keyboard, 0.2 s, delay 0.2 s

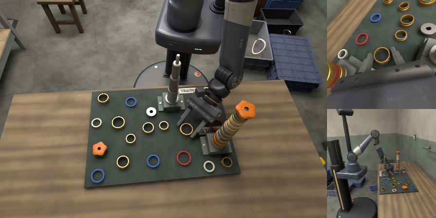R 109 647 270, -54 63 -56, -72 0 70, 53. Base. Camera 674, 4 88 47, 100 -4 0

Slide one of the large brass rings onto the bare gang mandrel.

> r5 w1 x16
